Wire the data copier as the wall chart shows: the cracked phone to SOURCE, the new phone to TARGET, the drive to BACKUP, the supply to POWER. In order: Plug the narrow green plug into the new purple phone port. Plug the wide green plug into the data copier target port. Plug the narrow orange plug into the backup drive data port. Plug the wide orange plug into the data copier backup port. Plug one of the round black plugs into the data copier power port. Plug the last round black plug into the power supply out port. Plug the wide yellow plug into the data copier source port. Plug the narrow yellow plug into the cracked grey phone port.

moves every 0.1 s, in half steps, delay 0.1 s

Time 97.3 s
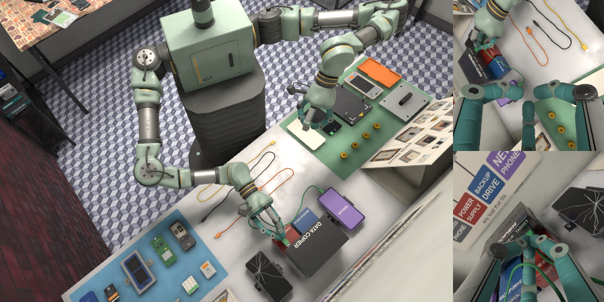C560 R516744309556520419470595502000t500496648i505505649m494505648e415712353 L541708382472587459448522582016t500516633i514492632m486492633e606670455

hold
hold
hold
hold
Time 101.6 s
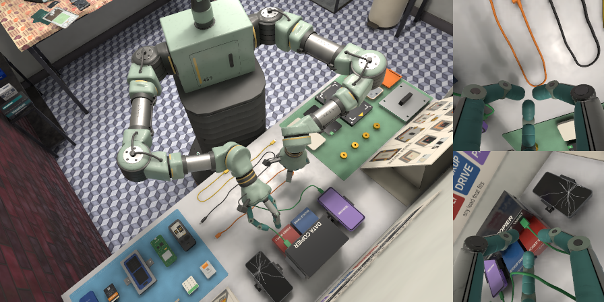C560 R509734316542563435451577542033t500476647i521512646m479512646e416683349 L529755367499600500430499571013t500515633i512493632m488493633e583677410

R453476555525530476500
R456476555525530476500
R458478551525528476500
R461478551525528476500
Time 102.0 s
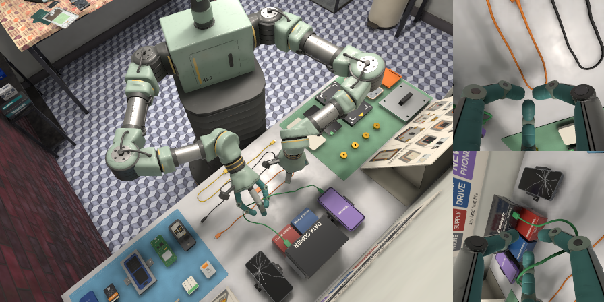C560 R500730326541566437473575561033t500476647i521512646m479513646e409682349 L529756367500600500430500571013t500515633i512493632m488493633e582679409

R461480546525528476500
R464480546525528476500
R467482545525530476500m501499500
R468484546527528477500
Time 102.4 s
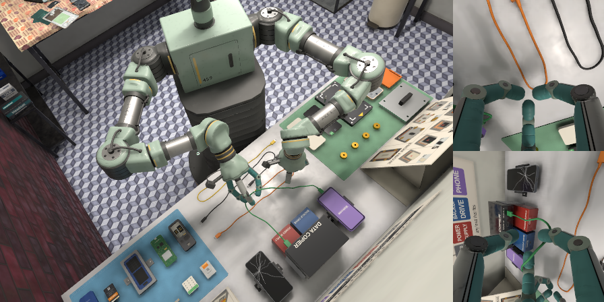C560 R494727334541569441495566575033t500476647i521512646m478513646e404680349 L529756367500600500430500571013t500515633i512493632m488493633e583679409

R472484544528528475500
R475486543528528475500
R479486541527528477500
R482488540527528477500
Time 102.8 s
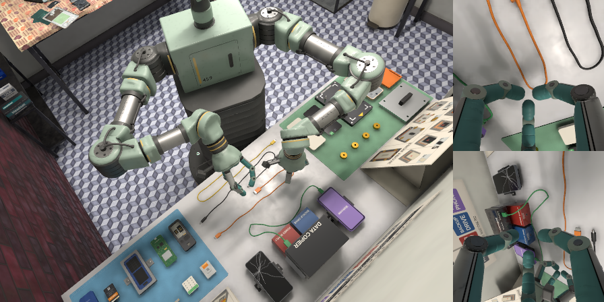C560 R489725342541573445519552583032t500476647i521512646m479512646e399678350 L529756367500600500430500571013t500515633i512493632m488493633e583679409

R485488538527528477500
R485490538527528477500
R487492535527528477500
R490494534528528478500
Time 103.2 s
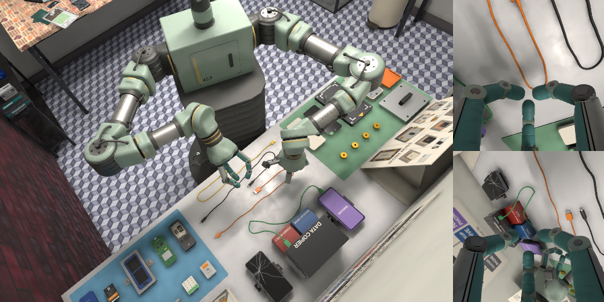C560 R486723349543575450540533585032t500476647i521512646m479512646e397676351 L529756367500600500430500571013t500515633i512493632m488493633e583679409

R494494532528526478500
R496494533528526478500
R496496528528526478500
R499498528530526479500
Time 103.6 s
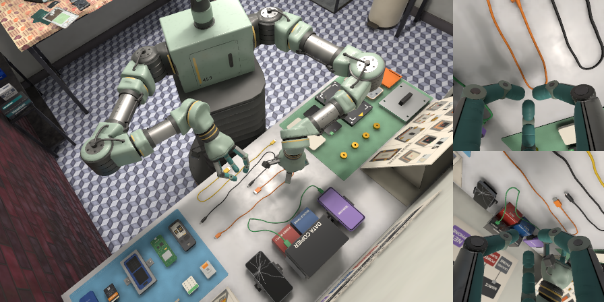C560 R485722354546577456557512581032t500476647i521512646m479512646e395675351 L529756367500600500430500571013t500515633i512493632m488493633e583679409

R501498524530526479500
R502500523530526479500
R503500521530526479500
R504500519532526480500
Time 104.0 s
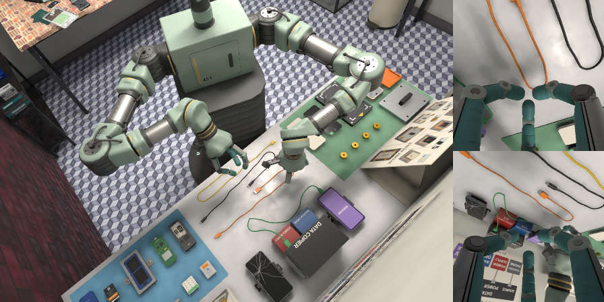C560 R485723359550579463570489570032t500476647i521512646m479512646e393677351 L529756367500600500430500571013t500515633i512493632m488493633e583679409

R506500516532526480500
R508502514533526481500
R508502510533524481500
R508502510535524482500
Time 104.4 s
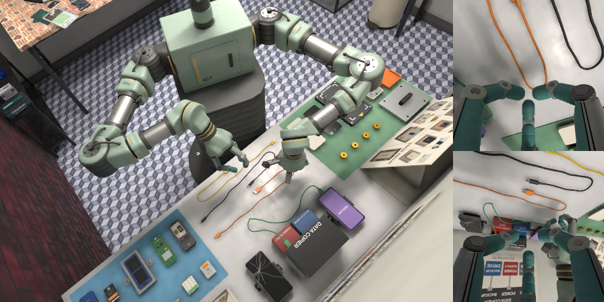C560 R487723361554579471578467554032t500476647i521512646m479512646e391680352 L529756367500600500430500571013t500515633i512493632m488493633e583679409

R508504510534524484500
R508502510534524484500
R507504507535524486500
R506504506536524485500
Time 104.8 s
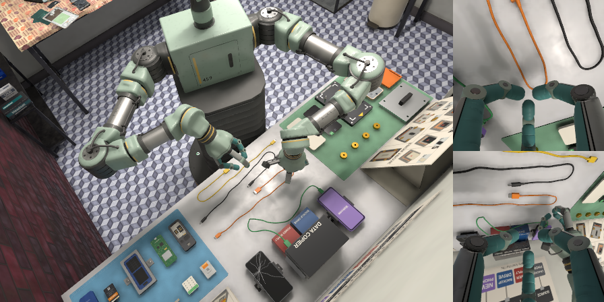C560 R488724363558579479580449533032t500476647i521512646m479512646e389683352 L529756367500600500430500571013t500515633i512493632m488493633e583679409

R506504506536522488500
R504504505536522488500
R502504504538522489500
R501504503535522489500
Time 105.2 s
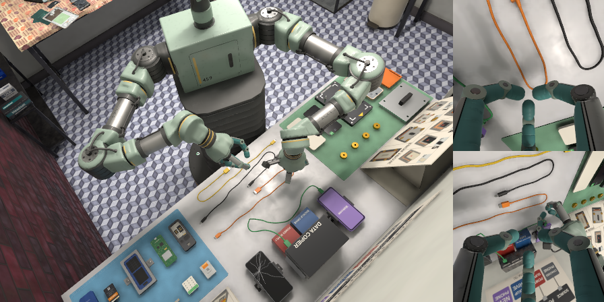C560 R489725364562578489578439508032t500476647i521512646m479512646e386687353 L529756367500600500430500571013t500515633i512493632m488493633e583679409

R501500503525514494500
R501500503511506498500
R501498503
hold
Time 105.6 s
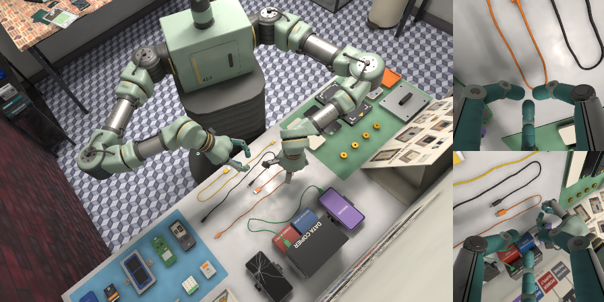C560 R490726364564577495576436493032t500476647i521512646m479512646e384689354 L529756367500600500430500571013t500515633i512493632m488493633e583679409

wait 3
R501498503
L502498501
R502498504
hold
R501498503
hold
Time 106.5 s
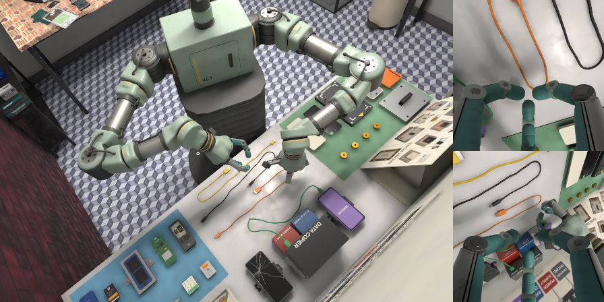C560 R490726364564577494576436493032t500476647i521512646m479512646e384690354 L529756367500600500430500571013t500515633i512493632m488493633e583679409

hold
L503518499498510499500
L503540495498520499500
L503550495500522500500
L502542497500516500500
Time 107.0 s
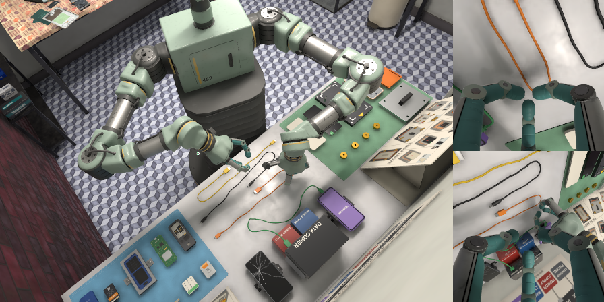C560 R490726364564577494576436493032t500476647i521512646m479512646e384690354 L530761366500600500435500576013t500515633i512493632m488493633e583682409

L503532499
L502526501498504499500
L499516502
L499506502
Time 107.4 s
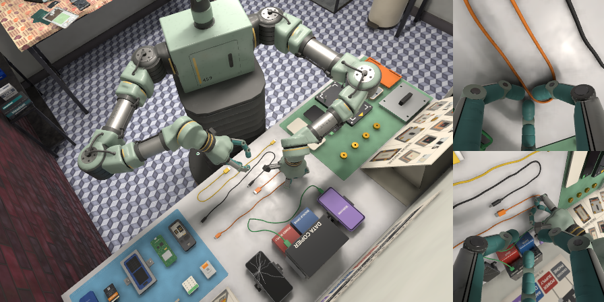C560 R490726364564577494576436493032t500476647i521512646m479512646e384690354 L530767366500600500439500579013t500515633i512493632m488493633e582687409

hold
Lt500496500i497502500m503502500
Lt500495500i496502500m504502500
Li496502500
Lt500496500i496502500m504502500
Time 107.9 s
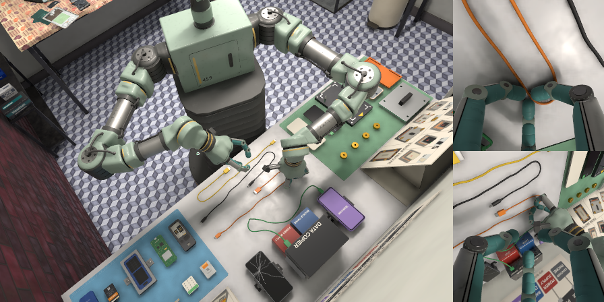C560 R490726364564577494576436493032t500476647i521512646m479512646e384690354 L530767365500600499439501580007t500511632i510494632m490494632e582688409

Lt500496501i496502501m504502501
Lt500496501
Lt500495500i496503500m504503500
Lt500499499i495503499m501501499
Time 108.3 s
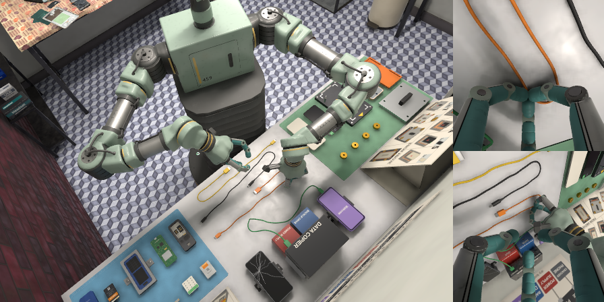C560 R490726364564577494576436493032t500476647i521512646m479512646e384690354 L530767365500600499439501580001t500508633i508495634m492495634e582688409

Lt500497498i496503497m504503497
Lt500494496i493505494m507505494
Lt500491494i490506492m510506492
hold
Lm510506492
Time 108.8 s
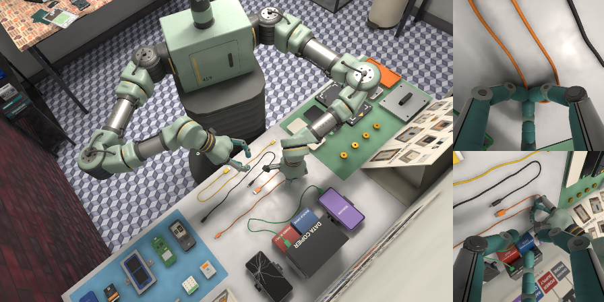C560 R490726364564577494576436493032t500476647i521512646m479512646e384690354 L530767365500600499439501580000t500507633i507496634m492495634e582688409

hold
hold
L500496504t500490493i487508489m514508489
L500490504t500489492i485509488m515509488
L501478503498500503500i485509487m515509487
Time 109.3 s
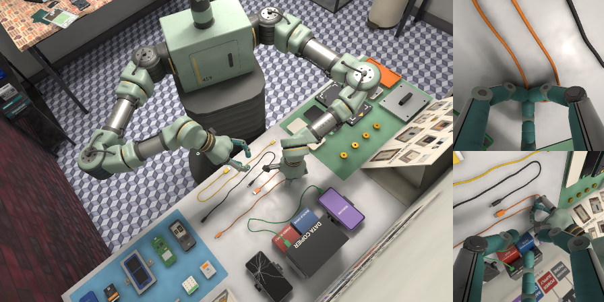C560 R490726364564577494576436493032t500476647i521512646m479512646e384690354 L530767365500600499439501580000t500507633i507496634m493496634e582688409

L501466503495502504500t500489491
L501452503492502505500
L500440504491502506500
L500426504489502507500
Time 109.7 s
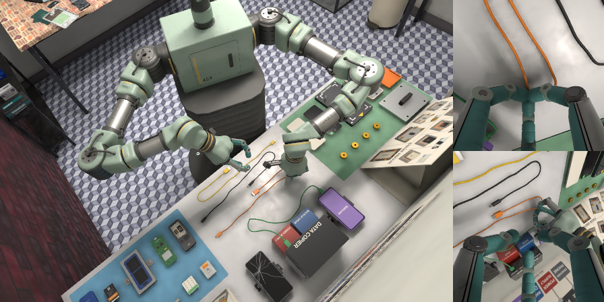C560 R490726364564577494576436493032t500476647i521512646m479512646e384690354 L530761366498600496440502580000t500507633i507496634m493496634e584685410

L501414503487502509500
L501402503487504509500e521460527
L501392503487504509500
L501384506487504509500
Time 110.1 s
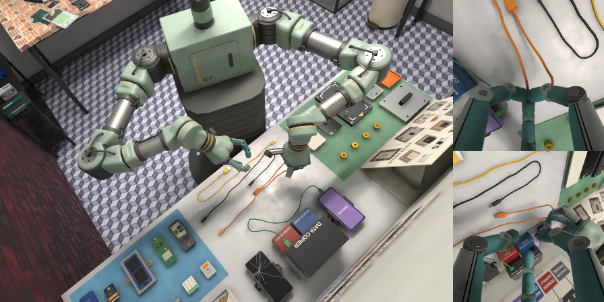C560 R490726364564577494576436493032t500476647i521512646m479512646e384690354 L530746366493599489441505581000t500507633i507496634m493496634e588677415

L501380506487504509500
L500376507487504509500
L500372507487504509500
L499372509489502507500
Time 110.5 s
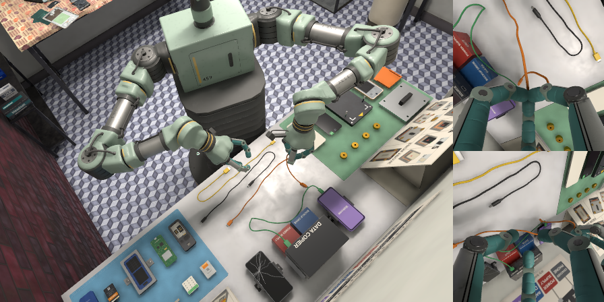C560 R490726364564577494576436493032t500476647i521512646m479512646e384690354 L530724366487597481443508582000t500507633i507496633m493496634e591667422

L500372512489502507500
L500374514489504507500
L500374514489504507500
L502378515489504507500
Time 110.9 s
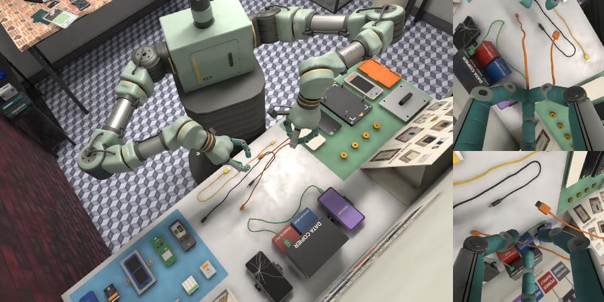C560 R490726364564577494576436493032t500476647i521512646m479512646e384690354 L530702368483595474444512582000t500507633i507496633m493496634e592655429

R502498504 L502382515489504507500
R517498518 L501394517489504507500e497470527
R535498531 L499404516487504506500
R542498538 L500418514488504504500
